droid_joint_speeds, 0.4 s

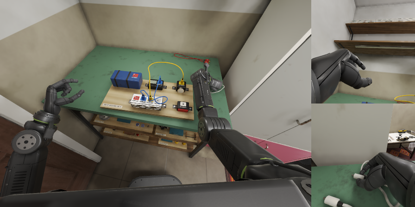R joints 42 3 4 54 -54 -80 135, 653 -408 12, 60 -38 -70, -53 -85 0, 3, tips 13 28 103, 14 51 104, 5 36 61, -8 33 55, -18 33 50. L joints -23 28 23 135 107 -17 -22, 431 255 239, 69 -71 -16, -53 -34 -78, 15, tips 13 -20 105, 13 -59 105, 6 -37 62, -8 -34 55, -18 -33 50. Torso joints 671. Base. Head -3 53. Camera 127 -3 532, 60 -3 -80, -5 -100 0

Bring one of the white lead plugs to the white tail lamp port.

[0.01, 0.00, 0.00, -0.03, -0.01, 0.01, 0.04, 0.82, -0.004, -0.051, 0.015, -0.009, 0.051, 0.016, -0.002, 0.001, 0.008, 0.000, -0.001, 0.007, 0.000, -0.002, 0.003, 0.00, 0.01, -0.01, 0.00, -0.01, 0.01, 0.01, 0.82, 0.000, 0.000, 0.000, 0.000, 0.000, 0.000, 0.000, 0.000, 0.000, 0.000, 0.000, 0.000, 0.000, 0.000, 0.000, 0.000, 0.000, 0.000, 0.000, 0.00, 0.00]
